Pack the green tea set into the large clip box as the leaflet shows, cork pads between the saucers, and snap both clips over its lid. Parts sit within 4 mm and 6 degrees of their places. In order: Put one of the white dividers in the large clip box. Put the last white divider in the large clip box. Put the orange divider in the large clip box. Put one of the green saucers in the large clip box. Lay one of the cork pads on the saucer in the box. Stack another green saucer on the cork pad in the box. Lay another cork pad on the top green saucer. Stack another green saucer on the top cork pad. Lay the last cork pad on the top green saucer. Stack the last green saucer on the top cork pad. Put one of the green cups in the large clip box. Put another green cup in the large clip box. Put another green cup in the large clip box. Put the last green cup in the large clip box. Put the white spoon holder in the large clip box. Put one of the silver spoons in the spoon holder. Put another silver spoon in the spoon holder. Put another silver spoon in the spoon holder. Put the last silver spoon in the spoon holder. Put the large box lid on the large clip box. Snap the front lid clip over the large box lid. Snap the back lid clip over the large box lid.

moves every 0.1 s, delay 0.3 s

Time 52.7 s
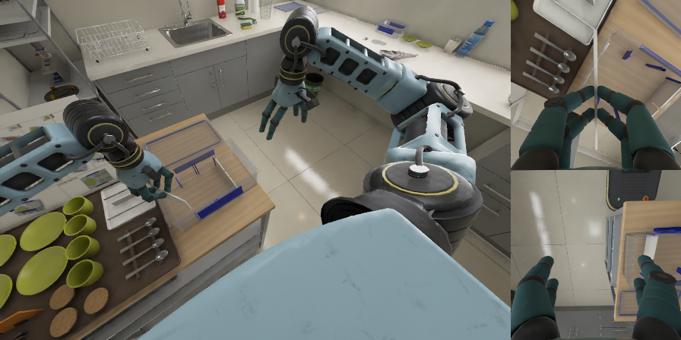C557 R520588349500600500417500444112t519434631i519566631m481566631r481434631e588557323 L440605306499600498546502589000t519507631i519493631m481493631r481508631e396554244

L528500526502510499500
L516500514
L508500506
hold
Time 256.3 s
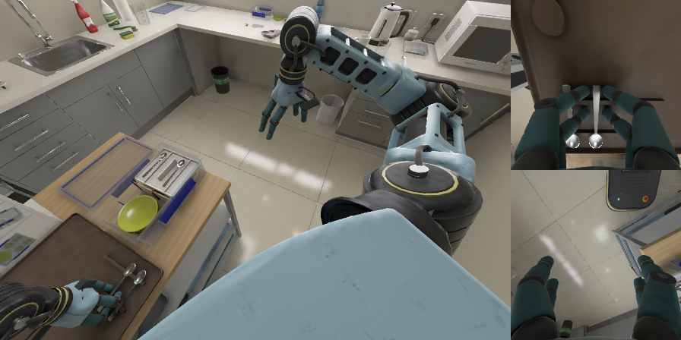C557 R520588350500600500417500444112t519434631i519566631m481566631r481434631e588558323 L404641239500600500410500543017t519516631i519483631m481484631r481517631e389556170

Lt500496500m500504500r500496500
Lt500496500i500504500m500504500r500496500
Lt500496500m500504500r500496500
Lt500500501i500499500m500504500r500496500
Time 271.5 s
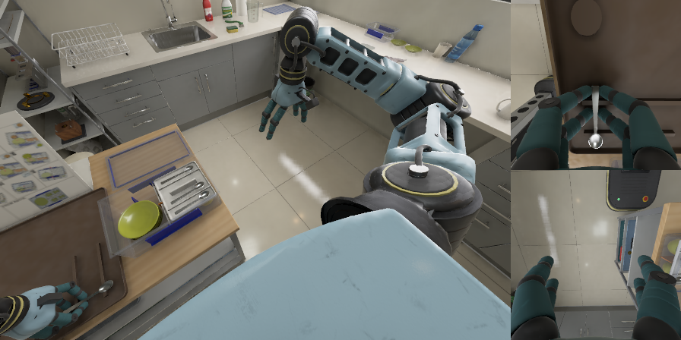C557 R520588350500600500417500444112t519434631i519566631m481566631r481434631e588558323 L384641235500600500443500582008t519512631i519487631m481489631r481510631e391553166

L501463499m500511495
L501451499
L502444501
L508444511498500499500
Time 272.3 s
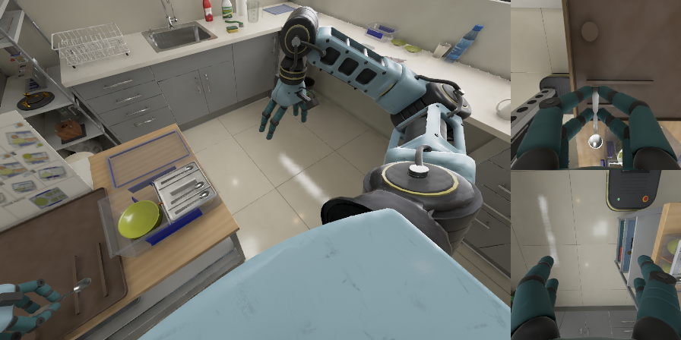C556 R520588350500600500417500444112t519434631i519566631m481566631r481434631e588558324 L386617239500600499443501582005t519510630i519488630m481490630r481509630e393550164

L543500570492499499500e479517596
L544501570492498500500e491515599
L545501570493498500500e503512598
L545502570493499500500e514509595
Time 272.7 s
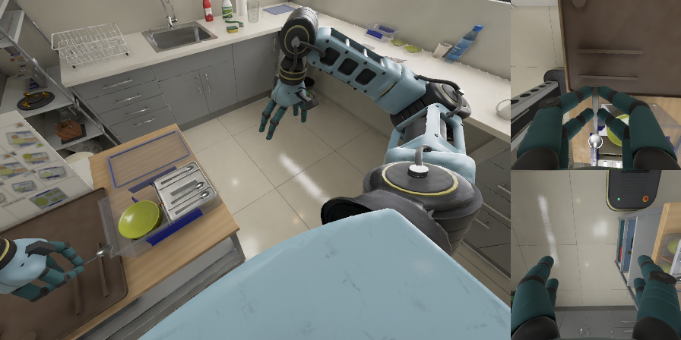C557 R520588350500600500417500444112t519434631i519566631m481566631r481434631e588558323 L398613259501599490442509581005t519510630i519488630m481490630r481509630e382556190

L545502570493499499500
L545502570493499499500
L544502569493498499500
L541503565494499500500
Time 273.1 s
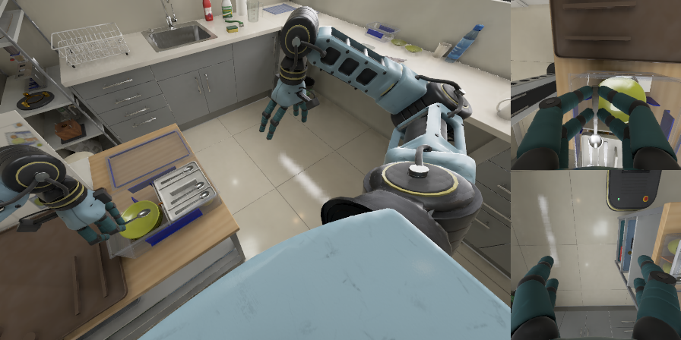C557 R521588349500600500417500444112t519434631i519566631m481566631r481434631e588557323 L412614283502598480440518578005t519510630i519488630m481490630r481509630e385560222

L537503558495499500500
L530502546497499500500
L522501533498499500500
L512500518
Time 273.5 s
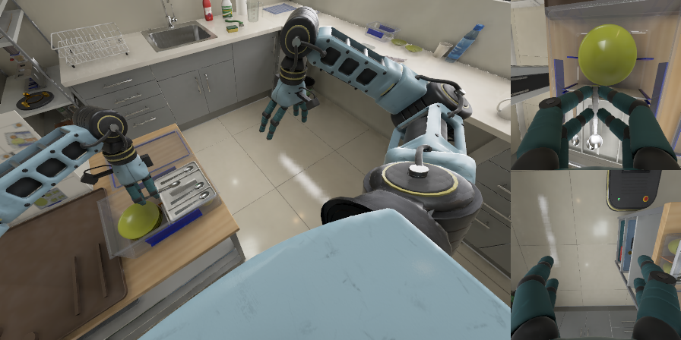C557 R521588349500600500417500444112t519434631i519566631m481566631r481434631e588557323 L426614305503595470439526575005t519510630i519488630m481490630r481509630e401560249

hold
L500500501
hold
hold
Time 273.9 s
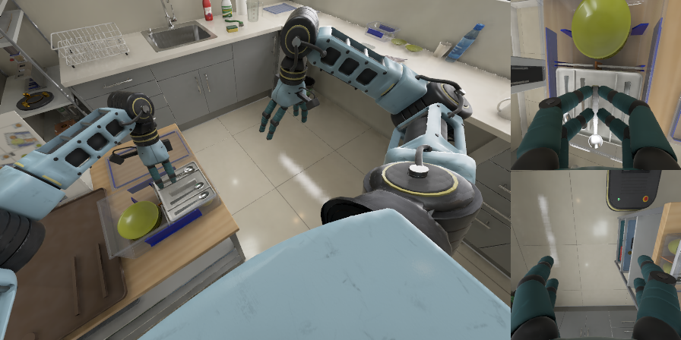C557 R520588349500600500417500444112t519434631i519566631m481566631r481434631e588557323 L431615314504595468439528574005t519510630i519488630m481490630r481509630e411560257

hold
hold
hold
L498500498
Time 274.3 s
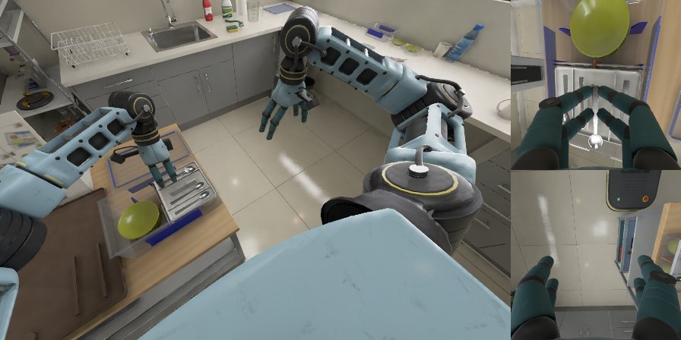C557 R521588349500600500417500444112t519434631i519566631m481566631r481434631e588557323 L431615315504595468439527574005t519510630i519488630m481490630r481509630e411560257

hold
hold
hold
hold
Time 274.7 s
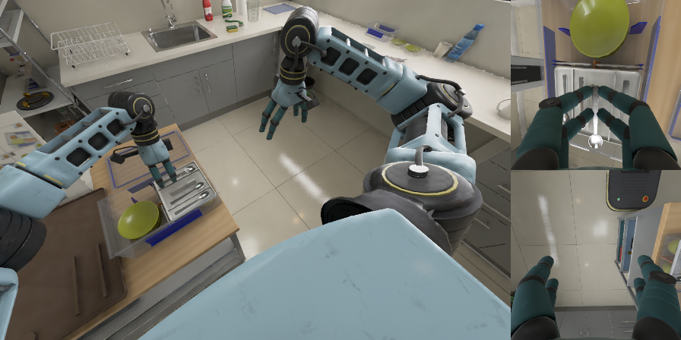C557 R521588349500600500417500444112t519434631i519566631m481566631r481434631e588557323 L431615315504595468439527574005t519510630i519488630m481490630r481509630e411560257

L500507498
L501515498
L501520498
L501521498t500493498m500512494
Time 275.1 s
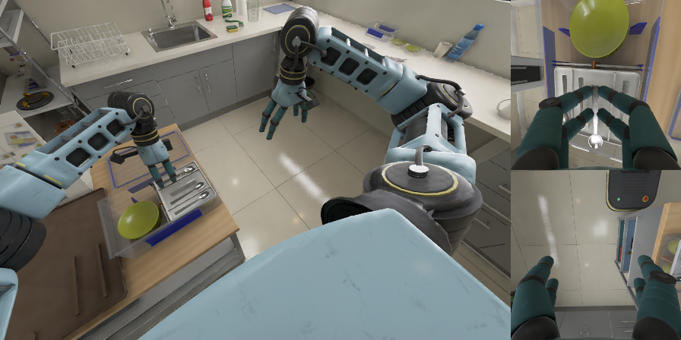C557 R521588349500600500417500444112t519434631i519566631m481566631r481434631e588557323 L431615315504595468439527574005t519510630i519488630m481490630r481509630e411560257

L500518498
L500513498
L500508498
hold
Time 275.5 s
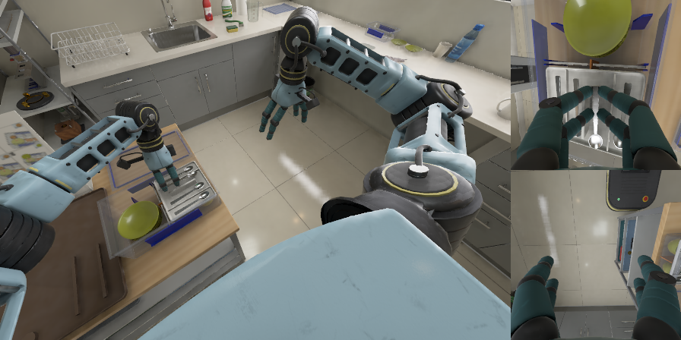C557 R521588349500600500417500444112t519434631i519566631m481566631r481434631e588557323 L431622314504595468439527574006t519510631i519488630m481490630r481509630e412563257

hold
hold
Rt500506500i500494500m500494500r500506500 Lt500495498i500509497m500508497r500491497
Rt500512500i500488500m500488500r500512500 Lt500498499i500503499m500503499r500497499
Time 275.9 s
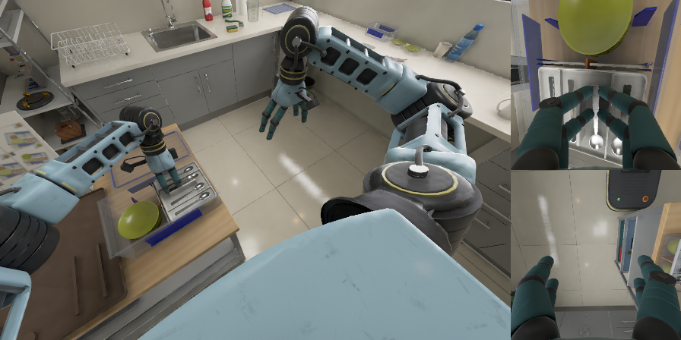C557 R521588349500600500417500444112t519434631i519566631m481566631r481434631e588557323 L431624314504595468439527574006t519510631i519488630m481491630r481509630e412564257

Rt500511500i500489500m500489500r500511500 Lt500501500i500499500m500499500r500501500
Rt500511500i500489500m500489500r500511500 Lt500503500i500497500m500497500r500504500
Rt500503501i500495501m500495501r500505501 Lt500504500i500496500m500496500r500505500
Rt500515501i500477501m500477501r500523501
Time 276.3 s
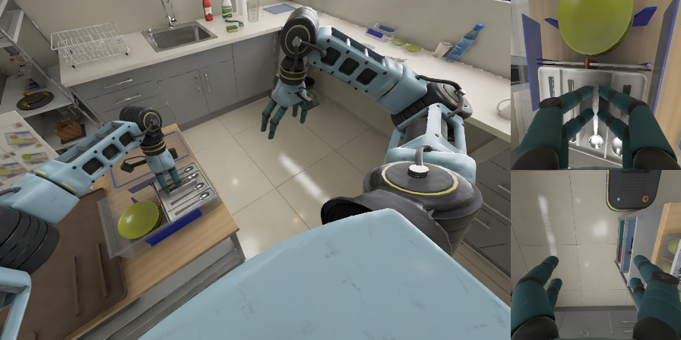C557 R521588349500600500417500444095t519445631i519556632m481556632r481444632e588557323 L431624314504595468439527574008t519511631i519487631m481490630r481509630e412564257

Rt500503499i500497499m500497499r500503499 Li500497500
Rt500499499i500503499m500503499r500497499 Lm500497500r500506501
R499500499500499500500t500495499i500507499m500507499r500493499 L500499498i500497500r500507502
R494501500501494501500i500503499m500503499r500497499 L500491498m500496501
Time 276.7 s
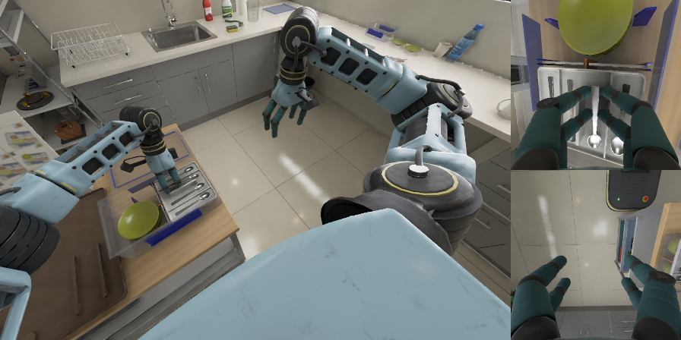C557 R520588349500600500417500444068t519456632i519541633m481541633r481459633e588557323 L431624314504595468439527574013t519514631i519486630m481488630r481510629e412564257

R487503502501488502500 L500480498i500497501r500508503
R476506504503478504500 L499465499500501500500i500497501m500496501
R466508507505468506500 L496453499502503499500t500501500i500501500m500499500r500501500e493471500
R458511509507459507500 L486450503506511497500i500501500m500500501
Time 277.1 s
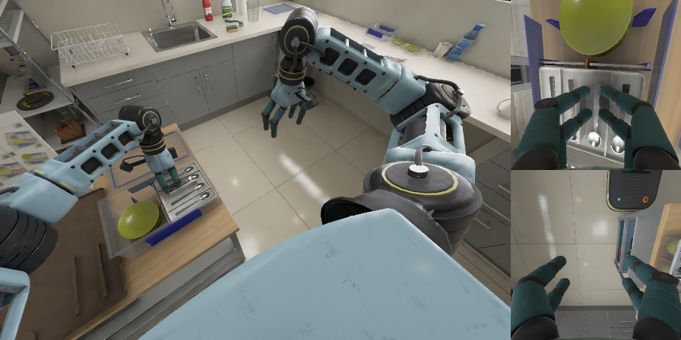C557 R519589350499600500421499439080t519452631i519548631m481548631r481452631e587558323 L431622314504595469439527574015t519515631i519484630m481486630r481515631e411563257

R453512511509454507500 L474455507512521495500
R450513511510452506500 L461471512517531493500
R448514511512451506500 L454486515520538494500
R448514511513451506500 L450497516522542496500
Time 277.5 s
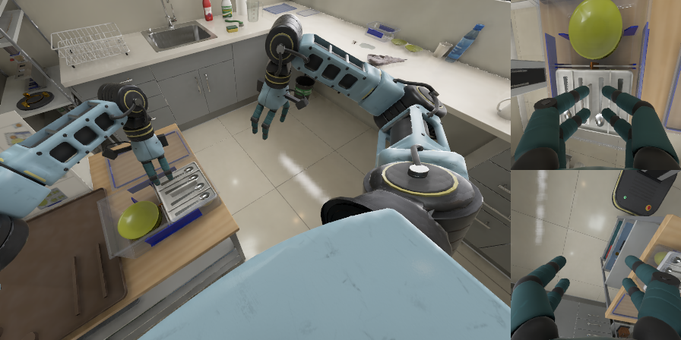C557 R506592353491600504453499411080t519452631i519548631m481548631r481452631e579562327 L427607316503597474448523582016t519516631i519484631m481484631r481516631e407554255

R448514512515451506500 L449502517523543499500
R449513512516452505500 L449506517524544501500m500499500
R449513512518452505500 L448510517524544504500
R449514511519452504500 L447515517524544508500
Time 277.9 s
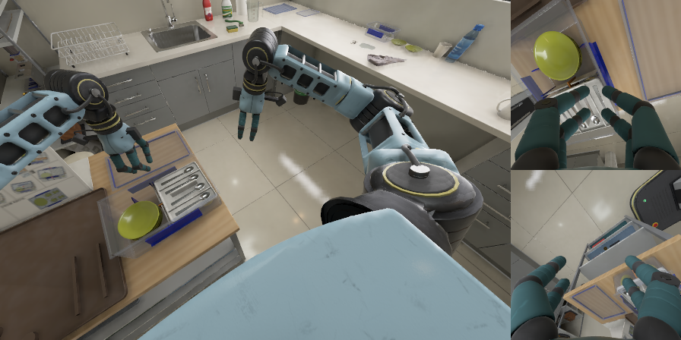C557 R489597357481598508509510401080t519452631i519548631m481548631r481452631e569567331 L412604322502600497492503600016t519516631i519484631m481485631r481516631e399552247

R449514511520452503500 L447520517525543511500
R449514512522453502500 L447526517524542514500
R449514512523454502500 L448530517524541516500
R449514512524455502500 L448533517524540519500
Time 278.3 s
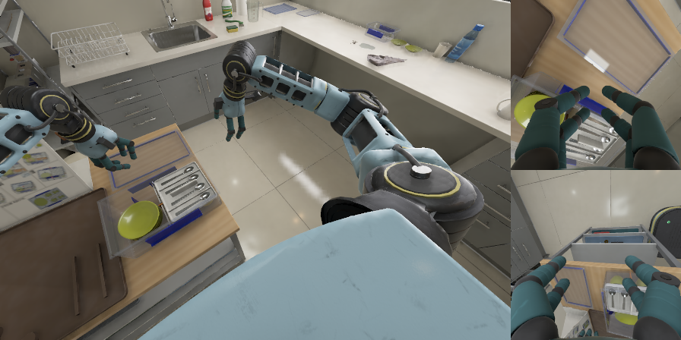C557 R471602362470594514559529425080t519451631i519548631m481548631r481452631e559570333 L394608329501597524543478588016t519516631i519484631m481484631r481516631e392556239

R449514512525455501500 L449534517524539521500
R449513513527456500500 L451533516523535523500
R450513513528457499500 L456530515521531523500
R450514513529457499500 L464525511517523520500
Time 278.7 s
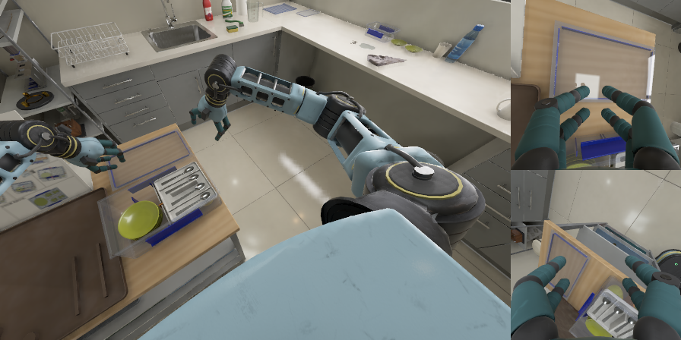C557 R453607366460590518586544474080t519451631i519548631m481548631r481452631e548571334 L377618336501588548582472550016t519516631i519484631m481484631r481516631e391563233

R450514512530458499500 L474518507513516515500
R450514513532459498500 L486511504508509509500
R451515512532461497500
R455522511531464497500 L499502500
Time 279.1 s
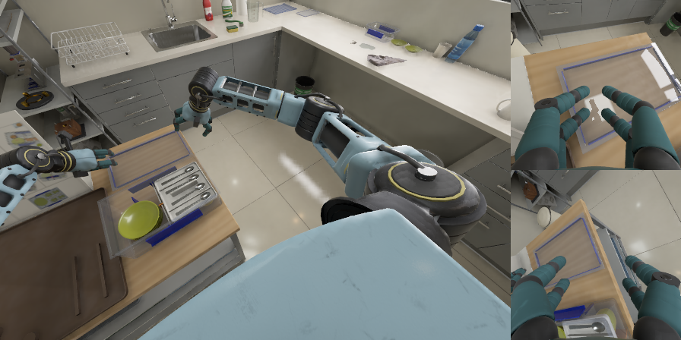C557 R436612370450584523585541533080t519451631i519548631m481548631r481452631e536572332 L364626340500576565598486517016t519516631i519484631m481484631r481516631e393571235

R461529510527470497500
R474533506520479499500
R486530503512488500500
R496520501
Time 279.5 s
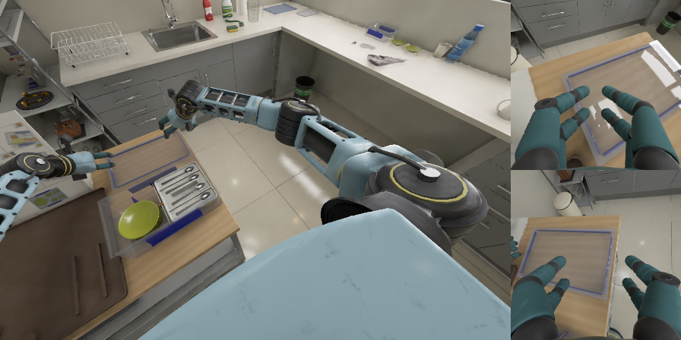C557 R419620374442577527562519576080t519451631i519548631m481548631r481452631e522572328 L362628341499574568599489513016t519516631i519484631m481484631r481516631e394572235

hold
R502503500501500500500
hold
hold
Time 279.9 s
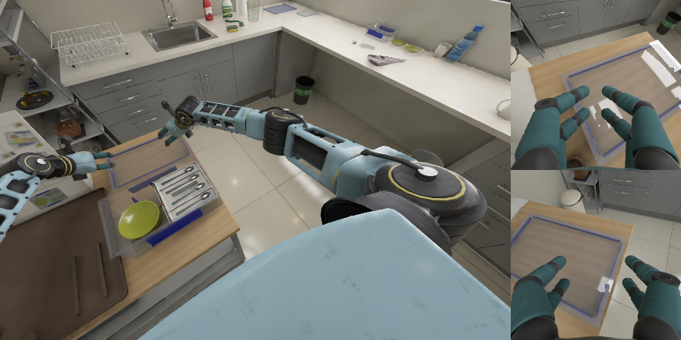C557 R415628375439574529553511584080t519451631i519548631m481548631r481452631e517575325 L362628341499574568599489513016t519516631i519484631m481484631r481516631e394572235

hold
hold
L502498498
R502498498 L504498498
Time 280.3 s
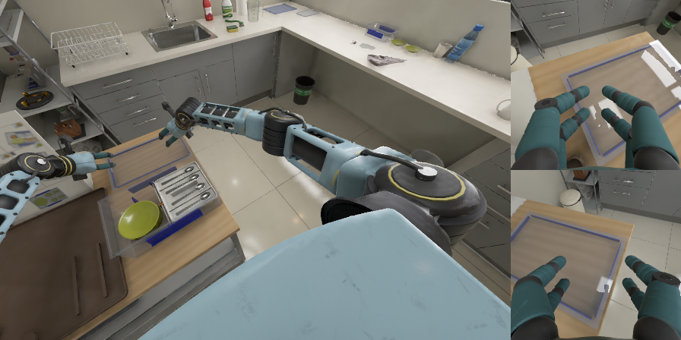C557 R416628376440574529553510584080t519451631i519548631m481548631r481452631e517575324 L362628341499574568599489513016t519516631i519484631m481484631r481516631e395572235

hold
hold
L502498499
hold
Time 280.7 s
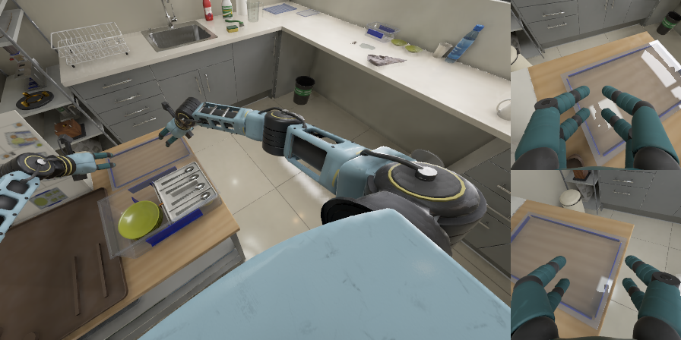C557 R416628375440574529553511584080t519451631i519548631m481548631r481452631e517575325 L362628341499574568599489513016t519516631i519484631m481484631r481516631e394572235

hold
hold
R501504498 L503504497500499500500t500509500i500491500m500492500r500509500
R501510497500499500500 L503511495500498500500t500521500i500479500m500480500r500521500
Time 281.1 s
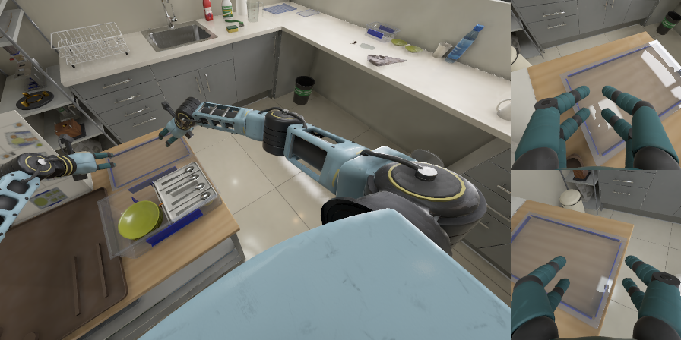C557 R416628375440574529553511584080t519451631i519548631m481548631r481452631e517575325 L362628341499574568599489513016t519516631i519484631m481484631r481516631e394572235

R500515497500498500500 L504517493500497500500t500530500i500470500m500470500r500530500
R500517497501497501500 L504520492500497501500i500476500r500524500
R500517497 L504518494
R500516497500498500500 L504516496
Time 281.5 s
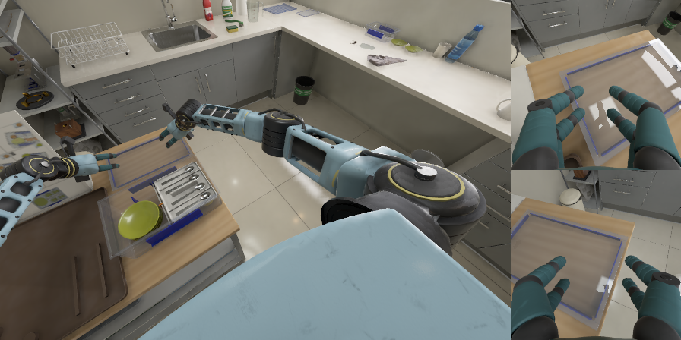C557 R415631375439574528552511585080t519451631i519548631m481548631r481452631e516576324 L363631340498574567598489515053t519536632i519466631m481467632r481534631e394573234

R500512497500499500500 L503512498
R501509498 L503510499
R501505497 L503506499
R501502498 L503502500
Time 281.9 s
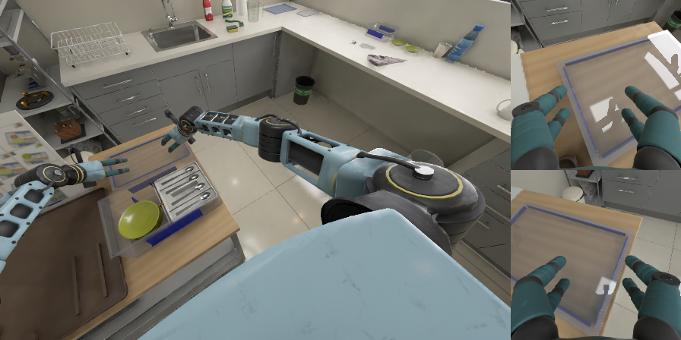C557 R415636375438574527550510586080t519452631i519548631m481548631r481452631e513578321 L363637339496574567598490517079t519548631i519452631m481453631r481548631e395576233

R499501497 L504502501
R497501496 L506502502
R496501495 L507502503
R496501495 L508502503
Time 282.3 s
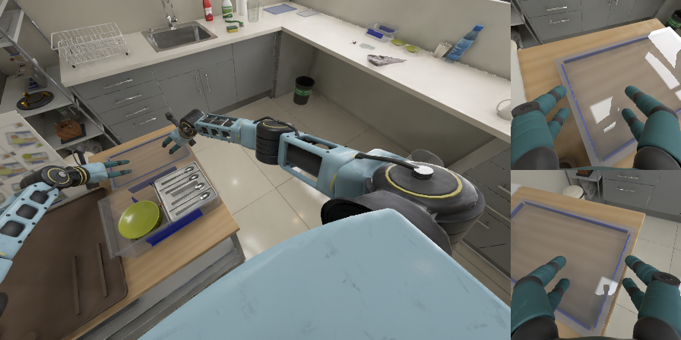C557 R414638374438574527550510586080t519451631i519548631m481548631r481452631e511578320 L364638339496574567598490517079t519548631i519452631m481451631r481547631e395577234

R498501497 L507502503r500501500
Lm500503500
R499501498m500497501 Lm500504500
Rm500496501 Lm500506501r500502500
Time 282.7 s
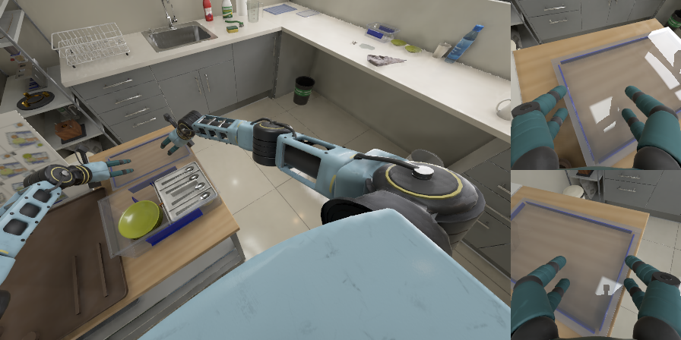C557 R413638373438574527550510586080t519451631i519548631m481551631r481452631e509578319 L365638340496574567598490517079t519548631i519452631m481449631r481547631e395577235

Lm500507501
Rm500494501
R500499499r500499501 L502500500m500508501
R500496498m500493501 L502496500m500509501
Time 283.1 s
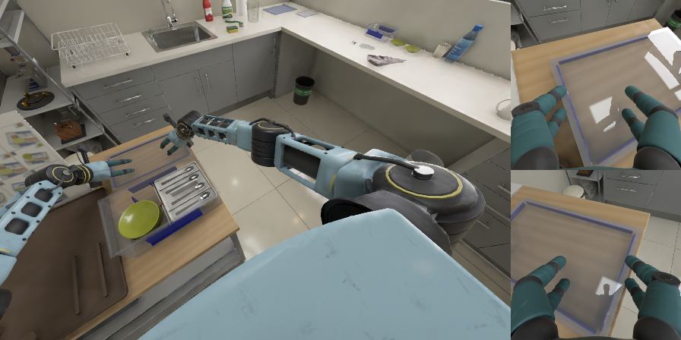C556 R412638373438574527550511586080t519451631i519548631m481551631r481453631e509578319 L365638341496574567598490517079t519548631i519452631m481448630r481548631e395577235

R500489498 L502489500
R500480498m500492501 L503480500m500510501
R501470498 L504470500r500499500
R502461497m500491501r500500499 L504461499m500510501
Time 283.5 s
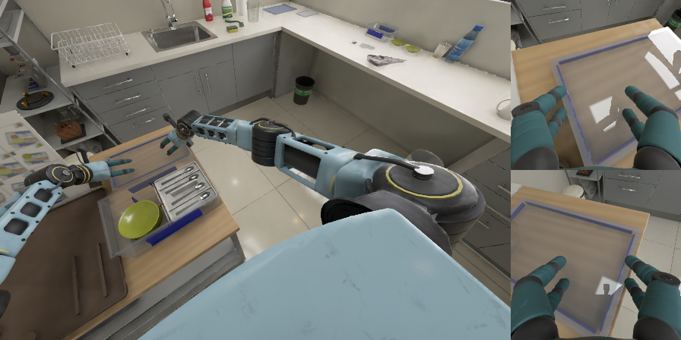C557 R413638373439574527550510586080t519451631i519548631m481551631r481451632e510577319 L365638340496574567598490517079t519548631i519452631m481449631r481549631e395576234

R502456496m500490501 L504456499m500510501
R502453495 L505453497m500511501
R505454490m500489501 L508454493
R511457483 L514457485500500499500m500511501
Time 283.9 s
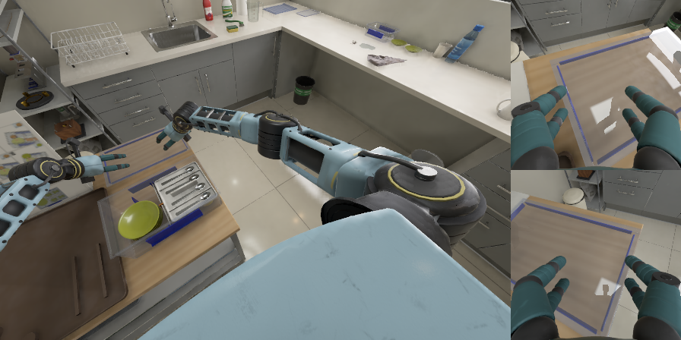C557 R413627373439574528551510586080t519451631i519548631m481551631r481452631e515574324 L365627340496574567598490517079t519548631i519452631m481450631r481548631e392571231

R517465474m500488501 L520464476
R522475466 L526474468m500511501
R526485460499498500500m500487500 L529484462m500511501
R527493457 L532493459500500499500
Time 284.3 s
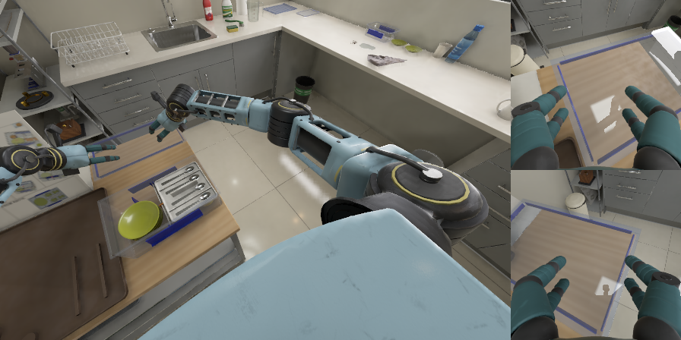C557 R416613369439574528551510586080t519451631i519548631m481551631r481451631e523570329 L369613336495574567598490518080t519548631i519452631m481451631r481548631e387565223

R528497456499498500500 L533497458m500512501
R528499455m500488500 L533499458500500499500
R529499455 L533499457
R529500455m500487501 L534499457m500513501
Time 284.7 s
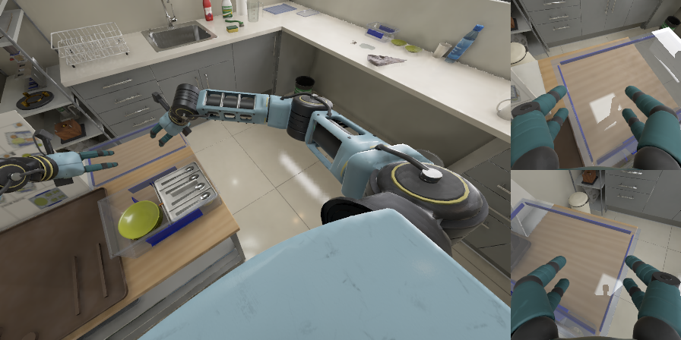C557 R425609356439574528550509586080t519451631i519548631m481549631r481451631e535570333 L377609323495574567598490519080t519548631i519452631m481450631r481548631e383563209

R529500456499498500500 L534500457500500499500
R528500456 L533499458m500514500
R528500456 L533500458
R528500455m500487501 L533499458
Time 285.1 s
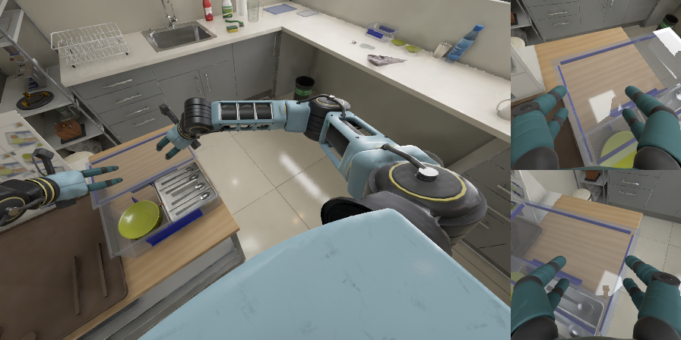C557 R435609343438574527549509586080t519451631i519548631m481549631r481451631e545572334 L388609308494574567598490519080t519548631i519452631m481450631r481548631e382562195

R528500455 L534500457
R528500456m500486501 L533500458500500499500
R525503460499498500500 L530503462m500514501
R520507468m500485501 L525507470
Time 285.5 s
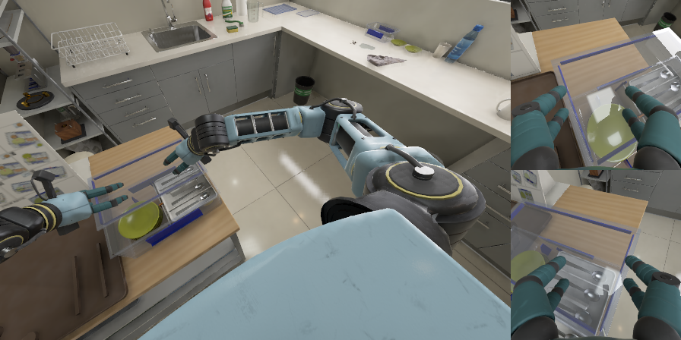C557 R444609329438574527549509587080t519451631i519548631m481550631r481451631e553573333 L398609294494574567598490520080t519548631i519452631m481451631r481548631e384559183

R513508478 L518508481
R507506487m500485501 L511506491
L506502497
Rm500484501 Lm500515500
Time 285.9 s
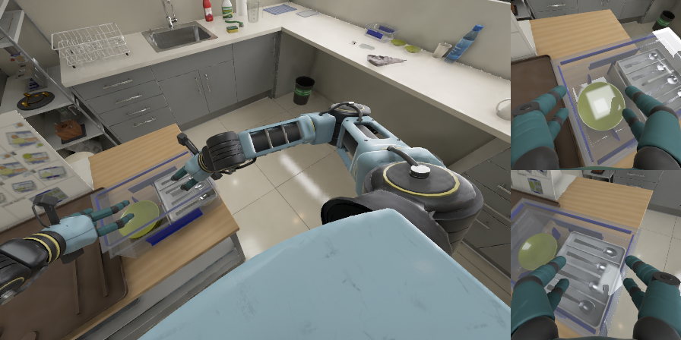C556 R452611318438574526548509587080t519451631i519548631m481549631r481451631e557575333 L405611284493574567597490521080t519548631i519452631m481451631r481548631e387557175

Lm500516500
hold
R499500498m500483501
R499502499 L503502502
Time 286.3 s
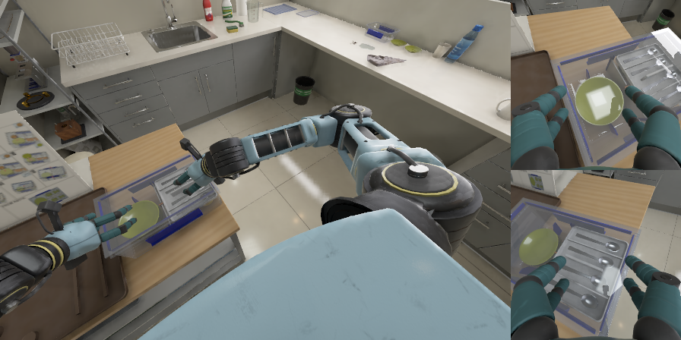C557 R453612317438574526548510587080t519451631i519548631m481549631r481451631e557575332 L406612282494574567597490520080t519548631i519452631m481451631r481548631e387556174

R498504500500500501500 L502504504
R498505500m500483500 L502506504m500516500
R498506499m500482500 L502505503
R499505498 L503505501m500517501
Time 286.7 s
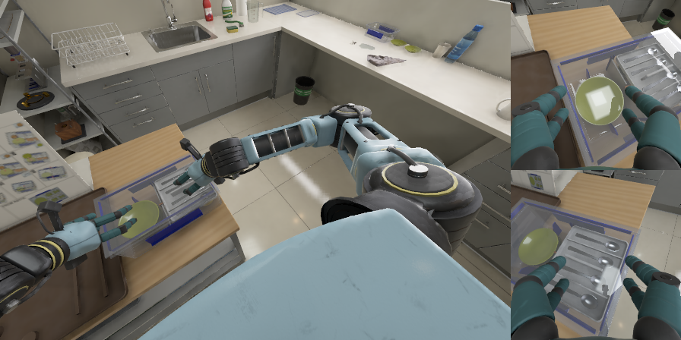C557 R453612317438574526548509587080t519451631i519548631m481549631r481451631e557576332 L406613283494574567597490520080t519548631i519452631m481451631r481548631e387557174

R499504498 L504504501
R500503497 L504503500
R500503496 L505502499
R501502496m500482500 L505502499m500518501
